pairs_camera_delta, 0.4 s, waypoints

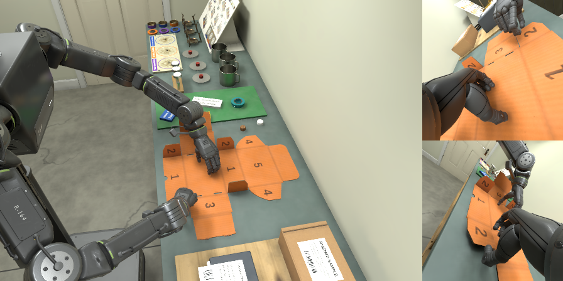R -87 209 1045, 6 55 83, 20 -82 53, 22, tips 12 14 93, 14 60 92, 5 36 63, -8 34 56, -18 33 50. L -21 92 1172, 2 73 68, -57 -55 61, 56, tips 13 -2 104, 17 -71 105, 3 -70 105, -10 -74 102, -23 -74 92. Base. Camera 889, -2 -72 -69

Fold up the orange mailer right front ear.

R: position x=-7 y=-51 z=+9 rotation rx=-0.2 ry=+0.7 rz=+0.1 grip=-16 thumb thumb_x=+3 thumb_y=+6 thumb_z=-3 middle middle_x=+0 middle_y=+0 middle_z=+0 ring ring_x=+0 ring_y=-1 ring_z=+0 little little_x=+0 little_y=+0 little_z=+0 | L: position x=-2 y=+9 z=+10 rotation rx=+0.1 ry=-0.3 rz=+0.6 grip=-2 thumb thumb_x=+0 thumb_y=-4 thumb_z=+1 index index_x=+0 index_y=-2 index_z=+0 middle middle_x=+0 middle_y=-2 middle_z=+1 ring ring_x=+0 ring_y=+0 ring_z=+0 little little_x=+0 little_y=-2 little_z=-1 | base forward=+0 left=+0 turn_left=+0.1
